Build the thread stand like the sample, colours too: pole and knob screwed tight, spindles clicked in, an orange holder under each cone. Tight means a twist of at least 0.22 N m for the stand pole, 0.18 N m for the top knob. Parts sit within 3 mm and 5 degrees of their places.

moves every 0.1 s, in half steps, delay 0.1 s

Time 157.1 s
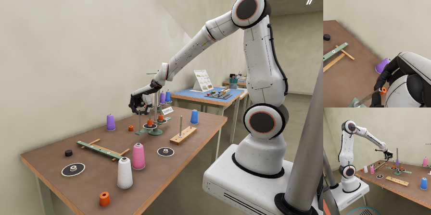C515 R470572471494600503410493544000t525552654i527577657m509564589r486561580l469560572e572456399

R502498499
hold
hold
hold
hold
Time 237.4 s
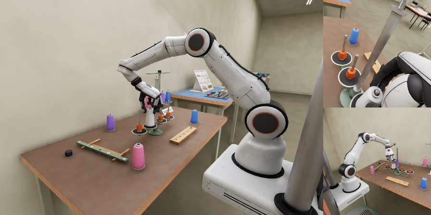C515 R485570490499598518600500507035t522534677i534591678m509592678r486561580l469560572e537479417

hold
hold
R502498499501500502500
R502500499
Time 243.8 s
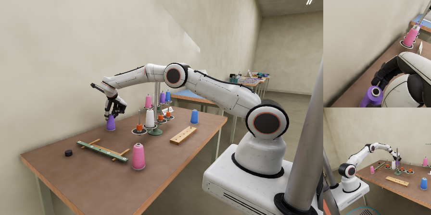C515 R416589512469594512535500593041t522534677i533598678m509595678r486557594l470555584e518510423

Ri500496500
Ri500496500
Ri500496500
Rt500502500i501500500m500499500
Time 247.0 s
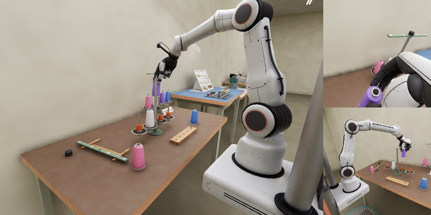C515 R495530522467594494480499598035t522535677i534592678m509592678r486561580l469560572e578456404

R522536480
R504524492498498497500
R501508497
hold
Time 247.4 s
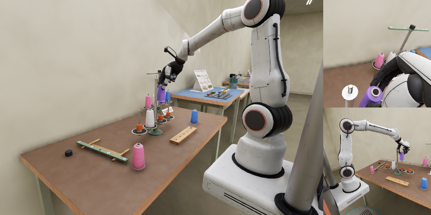C515 R502537516467594492476500597035t522535677i534592678m509592678r486561580l469560572e581455400

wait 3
R501498497
hold
R501496497
hold
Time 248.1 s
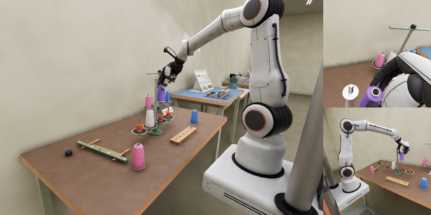C515 R502537516468594492476501597035t522535677i534592678m509592678r486561580l469560572e581455400

hold
hold
R501514497502500499500
R499532496503500498500
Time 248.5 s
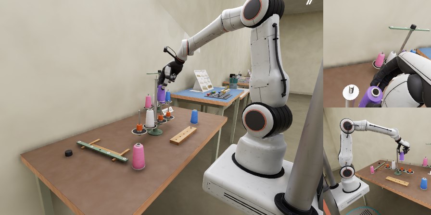C515 R502538516468594492476500597035t522535677i534592678m509592678r486561580l469560572e581455400

R499550498503500498500
R500560500
R502568499
R502570499
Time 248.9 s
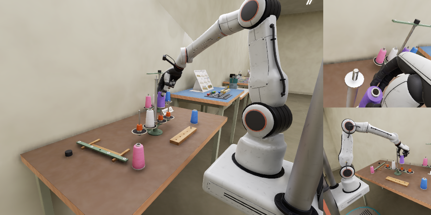C515 R501551516469595493476500597035t522535677i534592678m509592678r486561580l469560572e579456403

R502568499
R502566499
R502554499
R503542498
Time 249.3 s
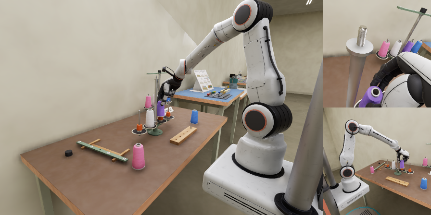C515 R501564516469595493476500597035t522535677i534592678m509592678r486561580l469560572e577457407

R503530498
R502522499
R502510499
hold
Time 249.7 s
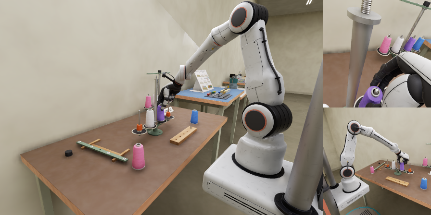C515 R501571516469595493476499597035t522535677i534592678m509592678r486561580l469560572e576459410

hold
hold
Rt500508499i499496499m500496499
R500496500t499500500i500499500m500499500
Rt500499500i500501500m500501500
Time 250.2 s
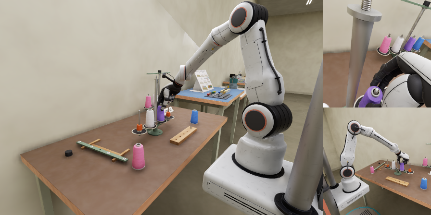C515 R501571516469595493476499597037t521534677i534593678m509592679r486561580l469560572e575459410

R502494499t500499500i500502500m500502500
R501484497t501499500i500503500m500503500
R501474497t500498500i500503500m500503500
R502468499t500493500i500509500m500510500r500497504l501498505
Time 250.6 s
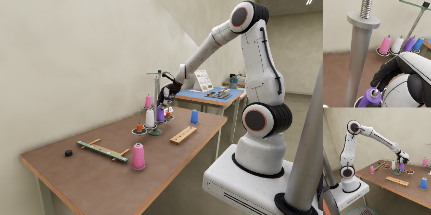C515 R501568515469595493476499597042t522532677i534596678m509596679r486561580l469560572e576458409

R502468499t500490500i500512500m500513499r500496505l500498504
R502468499t500494500r500498508l501497508
R504466495500502500500r500499505l500499505
R510456483500508500500r500500503l500500504
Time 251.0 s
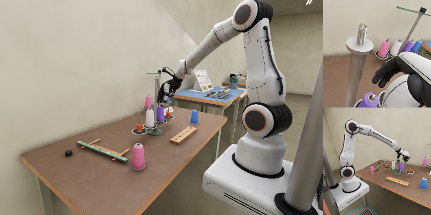C515 R501562515469595493477499597062t521524677i534607678m509608678r486557587l469556579e577457407

R517452464501514497500t500501500r500500503l501500502
R523456435499512496500r500500503l501500502
R528466410499510496500r500500503l501500502
R523478396499506496500r500500503l500500502
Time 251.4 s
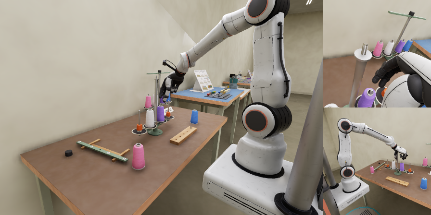C515 R505553505470595496485499599062t521525677i534608678m509609678r486557591l470556582e582454396

R512490390499500496500l500499502
R499500389498496494500
R484506389498496494500
R472512393497494495500l501500500
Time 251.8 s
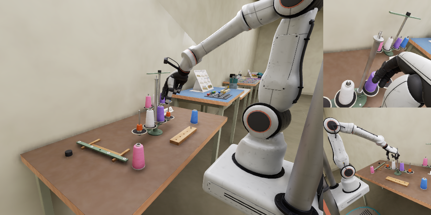C515 R507551479473596499486498599062t521525677i534608678m509608678r486557593l469556585e596453375

R463516394497494495500
R458520397497494495500
R454524398497492495500
R452530402
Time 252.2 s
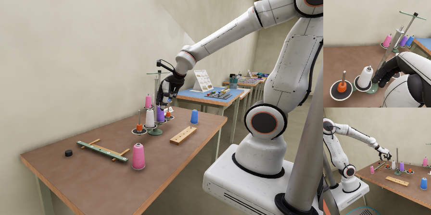C515 R499555457477597498483498598062t521525677i534608678m509608678r486557593l470556585e603454373

R450534403498494497500
R453538404497494495500
R456542404
R461546405496496498500
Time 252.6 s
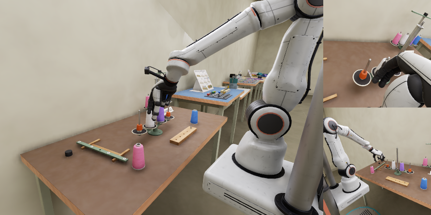C515 R489562436479598498481498598062t521525677i534608678m509609678r486557593l470556585e601453378

R465550403498498497500
R471554406498500497500
R478554415496502498500
R487546436496504498500
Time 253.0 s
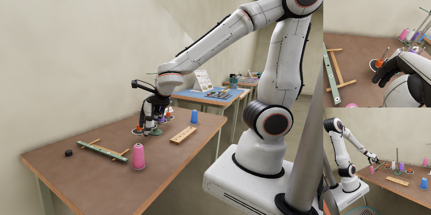C515 R483572419481598498481498598062t521525677i534608678m509608678r486557593l470556585e593453381

R494536456498506497500
R500520478
R503508493496500498500
hold
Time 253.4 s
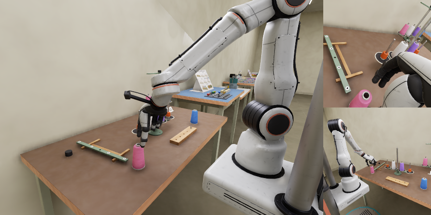C515 R482578411483599498485499599062t521525677i534608678m509608678r486557593l470556585e585453382

hold
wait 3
R501500502
hold
hold
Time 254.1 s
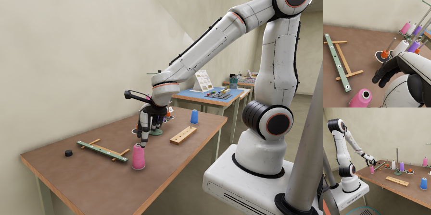C515 R482578411483599498484500599062t521525677i534608678m509608678r486557593l470556585e585453382

hold
R487518502
R472538502
R478548500
R493542500
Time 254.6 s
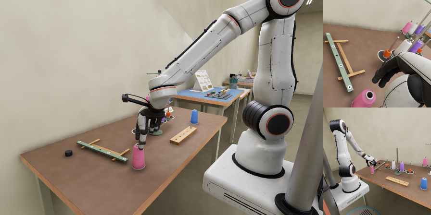C515 R478584411484599497484500599062t521525677i534608678m509608678r486557593l470556585e575454382

R500524500
hold
R503498501
R503498501
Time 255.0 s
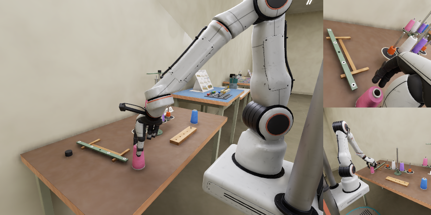C515 R477589411483599497484500599062t521525677i534608678m509608678r486557593l470556585e573454382

Rt500503500i500496500m500497500
Rt500506500i500494500m500495500
Ri500494500m500495500
Rt500505500i500494500m500495500
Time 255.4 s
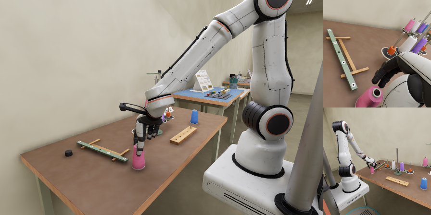C515 R477589411483599498484500599053t521529677i534603678m509605678r486557593l470556585e573454382

Rt500504500i500494500m500495500
Rt500505500i500494500m500495500
Rt500505500i500494500m500495500
Rt500505500i500494500m500495500
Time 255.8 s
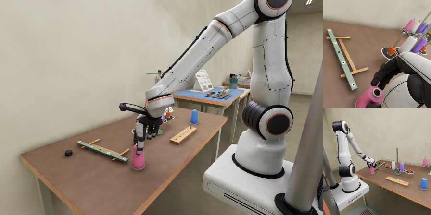C515 R477589411483599498484500599043t522534677i534596678m509599678r486557593l470556585e573454382

Rt500500499i500499499m500495500
Rm500495500
R502500499t500504499i499497499m500500499
Rt501511498i499494499m500499499r500500499l500500499
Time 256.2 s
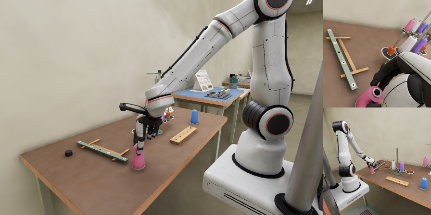C515 R477589411483599498484500599038t521533677i534594678m509593678r486557593l470556585e573454382

Rt501516497i499492499m500497498r500500496l500500496
Rt501516497i499491498m500494498l501500496
Rr500500496l501501496
Rr500500496l501501496
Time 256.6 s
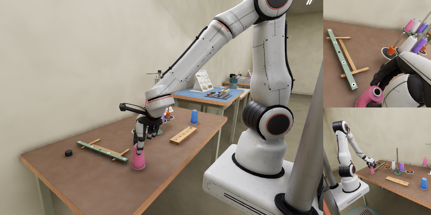C515 R477589411483599498484500599036t521536676i534593678m509594677r486557590l470556581e573454381

Rr500500496
Rt502516497i499490498r500501496l500501497
Rr500501496l500501497
R501496502m499494498r499501496l500501497
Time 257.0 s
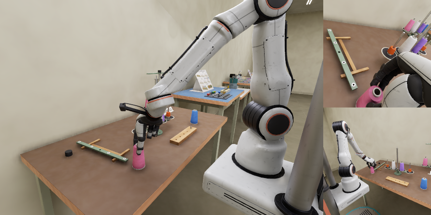C515 R477589411483599498484500599035t521536677i534593678m509594677r486558584l470557576e573454381

R501482504r499501497l500501497
R502464511500502500500
R503444525i498490497r500502498l500501498
R502428542
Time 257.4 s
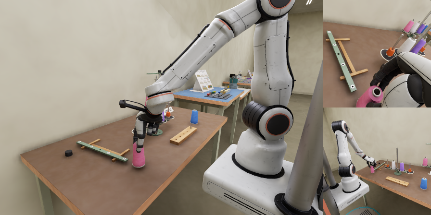C515 R477583412483599498485500599035t521537677i534593679m509593677r486558581l469559573e578453382

R501418555500498500500
R499414562500496500500r499502499
R497414566500496500500
R495414567501494502500
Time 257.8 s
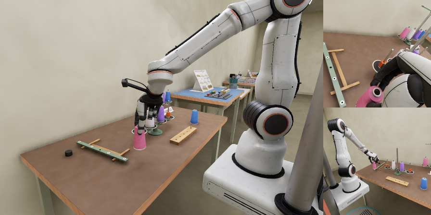C515 R477566424483599497483501599035t521536677i534593678m509593677r486561579l469559572e589453382

R493416568
R493418568503496501500
R489420573
R490426577
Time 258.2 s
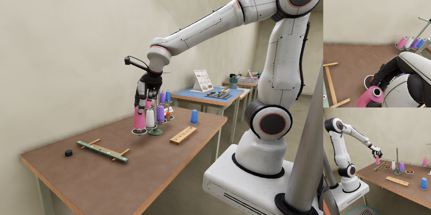C515 R475547439483598496479500598035t521536677i534593678m509593677r485561579l469559572e591453381

R488434581
R489444586501504502500
R489464590501508502500
R489486590503510501500
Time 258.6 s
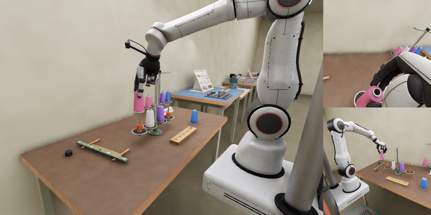C515 R472535455483598496480501598035t521536677i534593678m509593677r485561579l469559572e587453383

R493510563
R497524534
R502518513
hold
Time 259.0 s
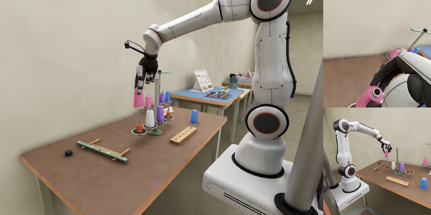C515 R470536470483598496484501599035t521536677i534593678m509593677r485561579l469559572e579454388

hold
Ri499489497m500495499
hold
hold
